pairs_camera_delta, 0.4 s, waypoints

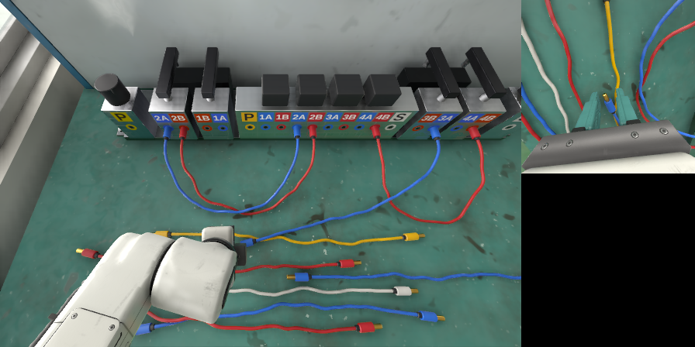R -72 156 469, -1 16 99, -4 -99 16, 30. Base. Head 0 67. Camera 544, 0 -39 -92

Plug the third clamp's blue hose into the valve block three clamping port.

position x=+2 y=+1 z=+4 rotation rx=-3.3 ry=-0.5 rz=-2.8 grip=-10 | base forward=+0 left=+0 turn_left=+0.0
